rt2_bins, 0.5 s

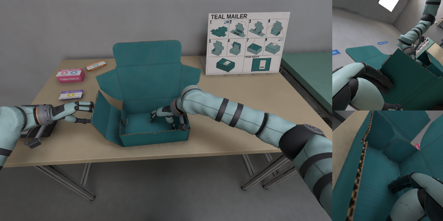R 509 11 13, 2 2 -100, 42 91 2, 81, tips 13 -11 103, 18 89 104, 4 90 105. L 472 253 109, 27 -61 -75, -30 68 -66, 30, tips 13 -18 105, 17 -60 106, 3 -60 105. Base. Head 0 42. Camera 133 0 527, 66 0 -75, 0 -100 0

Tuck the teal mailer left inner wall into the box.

0 128 128 128 128 128 128 0 128 128 128 128 128 128 128 128 128 138 73 120 132 129 88 160 128 128 128 128 128 128 128 128 128 128 128 128 128 128
